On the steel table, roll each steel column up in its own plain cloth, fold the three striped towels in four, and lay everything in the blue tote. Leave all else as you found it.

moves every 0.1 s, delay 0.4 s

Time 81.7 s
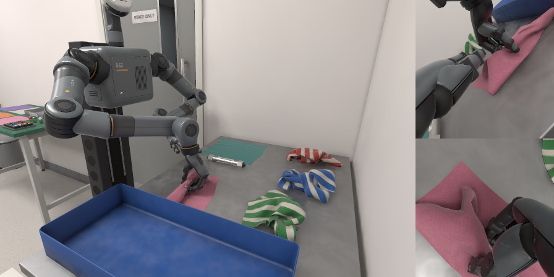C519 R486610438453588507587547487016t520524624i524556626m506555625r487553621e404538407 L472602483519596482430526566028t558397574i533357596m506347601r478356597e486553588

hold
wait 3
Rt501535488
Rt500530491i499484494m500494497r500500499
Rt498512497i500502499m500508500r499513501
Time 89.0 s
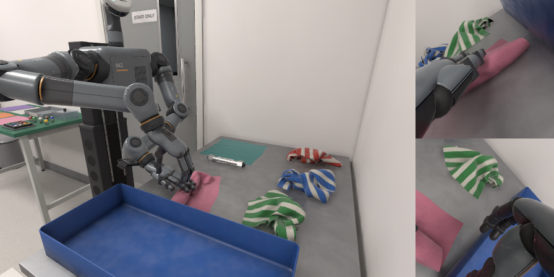C519 R478575395483598505595518473060t517509624i527584624m506585625r484585621e373511397 L466618433521597486407524529028t558397574i533357596m506347601r478356597e465561530

L503501499
L505502498e505495496
L507502497e507492494
L508501497e507493495
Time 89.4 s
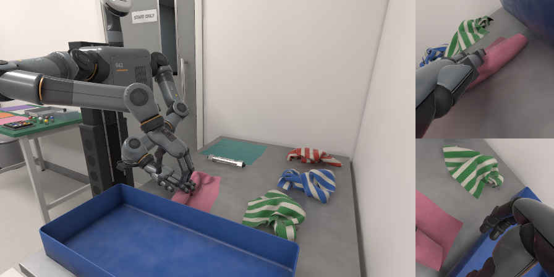C519 R478575395483598505595518473060t517509624i527584624m506585625r484585621e373511397 L466618433521597487408524529028t558397574i533357596m506347601r478356597e465560529

L507501498e506494496
L507501499e506494496
L507501498e506493496
L507501498e505494495
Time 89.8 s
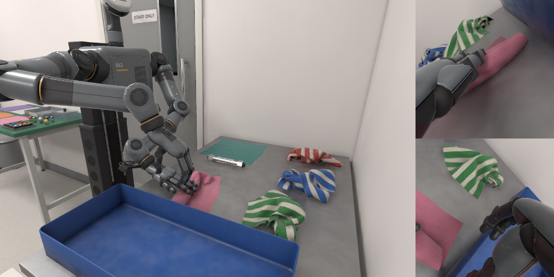C519 R478575395483598505595518473060t517509624i527584624m506585625r484585621e373511397 L469619432521597487408524529028t558397574i533357596m506347601r478356597e468558528

L507501498e505494495
L508501498e505494495
L507501498e505494495
L506501498500500500500e504494495
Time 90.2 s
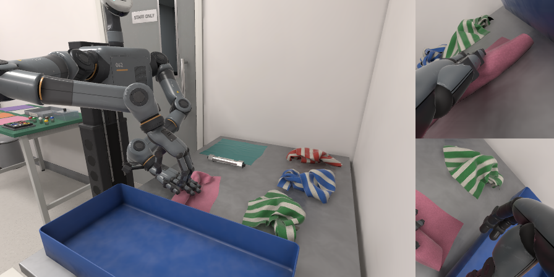C519 R478575395483598505595518473060t517509624i527584624m506585625r484585621e373511397 L471619431521597487408524529028t558397574i533357596m506347601r478356597e470556527

L504501499
hold
hold
hold
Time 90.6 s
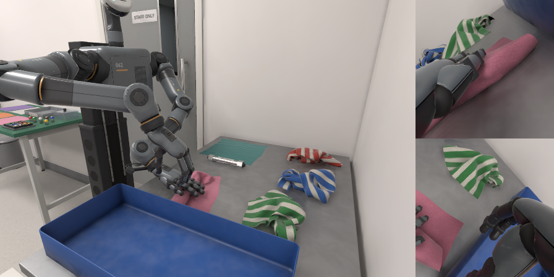C519 R478575395483598505595518473060t517509624i527584624m506585625r484585621e373511397 L475620430521597487408524529028t558397574i533357596m506347601r478356597e472553525

L497492501
L494485502
L492485503
L491490504
L487495506
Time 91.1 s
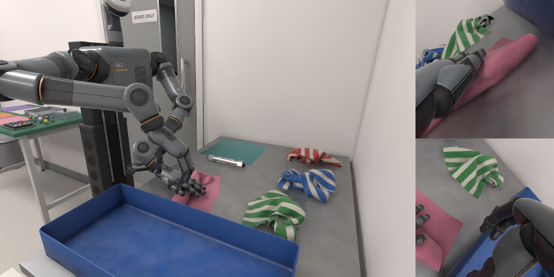C519 R478575395483598505595518473060t517509624i527584624m506585625r484585621e373511397 L475620430521597487408524529028t558397574i533357596m506347601r478356597e473552525

L483499507
L483500507
L485501506e497501499
L492502504
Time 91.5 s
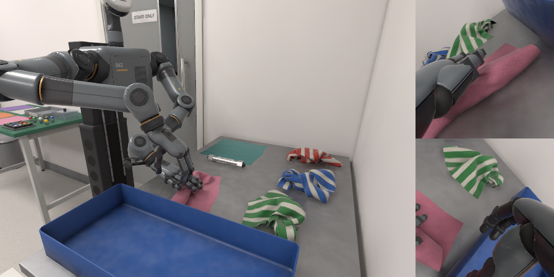C519 R478575395483598505595518473060t517509624i527584624m506585625r484585621e373511397 L472614431521597487408524529028t558397574i533357596m506347601r478356597e474552526

R500500500 L497503502
L499505501
L499507500
L499509500
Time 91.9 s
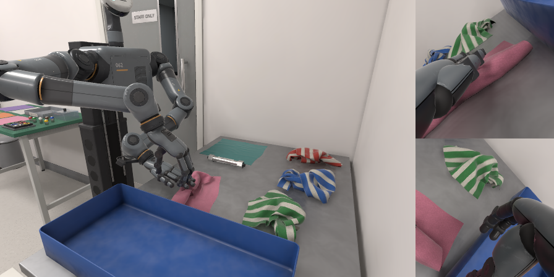C519 R478575395483598505595518473060t517509624i527584624m506585625r484585621e373511397 L465614434522597487408525529028t558397574i533357596m506347601r478356597e473553526

L499509500
L500505501
L500502501
hold
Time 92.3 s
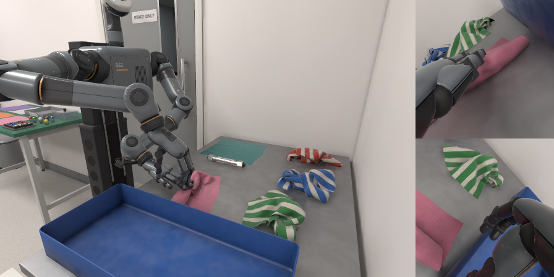C519 R478575395483598505595518473060t517509624i527584624m506585625r484585621e373511397 L464617434521597487408524529028t558397574i533357596m506347601r478356597e471554526

Li500501501r500502502
Li500501502
L500502500r500502503
L500503500r500502503
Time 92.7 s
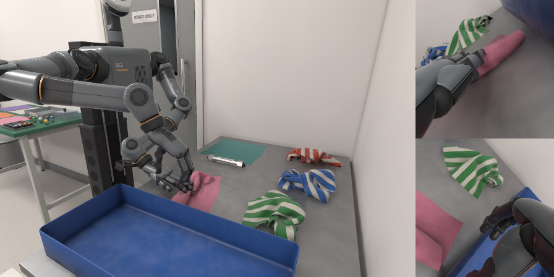C519 R478575395483598505595518473060t517509624i527584624m506585625r484585621e373511397 L464619434522597487408525529028t558397574i533357595m506347601r478354595e471554526

L502504499i500502502
L505504498r500504504
L506504498i500503503r501505505
L507504498
L507504498
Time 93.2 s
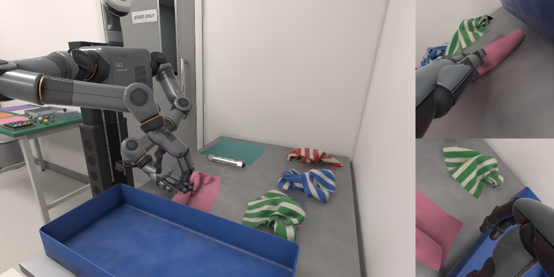C519 R478575395483598505595518473060t517509624i527584624m506585625r484585621e373511397 L464619434522597487408525529029t558397574i533356595m506347601r478354595e470554526

L507504498
L507503498
L508503498
L508503498
